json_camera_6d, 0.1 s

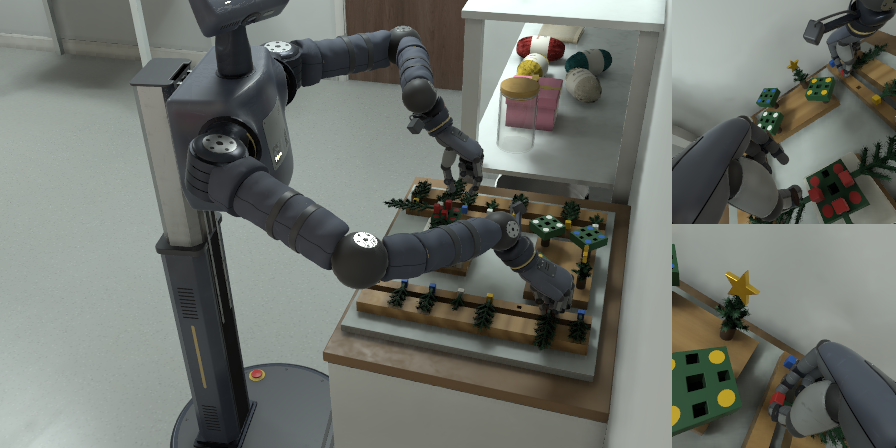R 427 163 1575, 10 74 66, 94 15 -31, 2, tips 15 34 124, 16 57 126, 7 43 73, -10 40 65, -21 39 59. L 274 -78 1721, 3 87 49, -94 -14 31, 15, tips 15 -26 124, 15 -68 125, 6 -43 69, -10 -40 62, -22 -39 56. Base. Camera 1100, -5 -83 -56
{"right": {"position": [0.427, 0.163, 1.575], "rotation": [0.330, -0.652, 0.683, 0.938, 0.147, -0.313], "gripper": 0.002, "thumb": [0.015, 0.034, 0.124], "index": [0.016, 0.057, 0.126], "middle": [0.007, 0.043, 0.073], "ring": [-0.010, 0.040, 0.065], "little": [-0.021, 0.039, 0.059]}, "left": {"position": [0.274, -0.078, 1.721], "rotation": [-0.337, 0.473, -0.814, -0.941, -0.145, 0.306], "gripper": 0.015, "thumb": [0.015, -0.026, 0.124], "index": [0.015, -0.068, 0.125], "middle": [0.006, -0.043, 0.069], "ring": [-0.010, -0.040, 0.062], "little": [-0.022, -0.039, 0.056]}, "base": [0.000, 0.000, 0.000]}

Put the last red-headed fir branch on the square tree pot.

{"right": {"position": [0.427, 0.161, 1.574], "rotation": [0.330, -0.651, 0.683, 0.938, 0.147, -0.313], "gripper": 0.000, "thumb": [0.016, 0.046, 0.121], "index": [0.018, 0.045, 0.121], "middle": [0.007, 0.043, 0.071], "ring": [-0.010, 0.040, 0.063], "little": [-0.020, 0.040, 0.056]}, "left": {"position": [0.331, -0.083, 1.728], "rotation": [-0.338, 0.458, -0.823, -0.941, -0.145, 0.306], "gripper": 0.015, "thumb": [0.015, -0.025, 0.124], "index": [0.015, -0.069, 0.125], "middle": [0.006, -0.044, 0.073], "ring": [-0.010, -0.040, 0.063], "little": [-0.021, -0.039, 0.057]}, "base": [0.000, 0.000, 0.000]}
